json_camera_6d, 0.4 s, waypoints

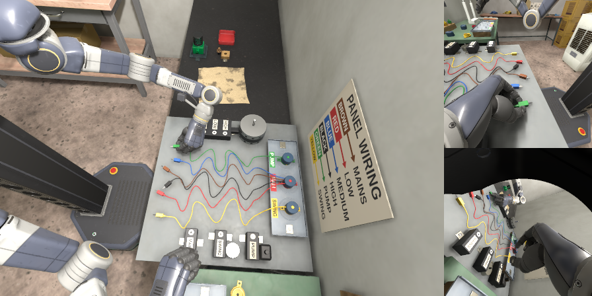R -69 273 509, 53 10 84, -7 -99 16, 11, tips 15 28 125, 15 64 125, 6 43 74, -10 40 66, -21 39 60. L -169 -8 827, -63 39 67, -6 -89 45, 3, tips 17 -33 125, 16 -57 126, 6 -44 74, -10 -40 66, -22 -39 60. Base. Camera 752, 3 -45 -89
{"right": {"position": [-0.069, 0.273, 0.509], "rotation": [-0.846, 0.141, 0.515, -0.070, -0.985, 0.155], "gripper": 0.011, "thumb": [0.015, 0.028, 0.125], "index": [0.015, 0.064, 0.125], "middle": [0.006, 0.043, 0.074], "ring": [-0.010, 0.040, 0.066], "little": [-0.021, 0.039, 0.060]}, "left": {"position": [-0.169, -0.008, 0.827], "rotation": [-0.774, -0.241, -0.585, -0.065, -0.890, 0.452], "gripper": 0.003, "thumb": [0.017, -0.033, 0.125], "index": [0.016, -0.057, 0.126], "middle": [0.006, -0.044, 0.074], "ring": [-0.010, -0.040, 0.066], "little": [-0.022, -0.039, 0.060]}, "base": [0.000, 0.000, 0.000]}

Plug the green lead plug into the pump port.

{"right": {"position": [-0.069, 0.273, 0.509], "rotation": [-0.846, 0.141, 0.515, -0.070, -0.985, 0.155], "gripper": 0.010, "thumb": [0.015, 0.028, 0.125], "index": [0.015, 0.065, 0.125], "middle": [0.006, 0.043, 0.073], "ring": [-0.010, 0.041, 0.066], "little": [-0.021, 0.039, 0.060]}, "left": {"position": [-0.159, -0.006, 0.802], "rotation": [-0.831, -0.231, -0.506, -0.041, -0.882, 0.470], "gripper": 0.000, "thumb": [0.016, -0.045, 0.121], "index": [0.018, -0.046, 0.122], "middle": [0.006, -0.044, 0.069], "ring": [-0.010, -0.040, 0.060], "little": [-0.020, -0.040, 0.054]}, "base": [0.000, 0.000, 0.000]}
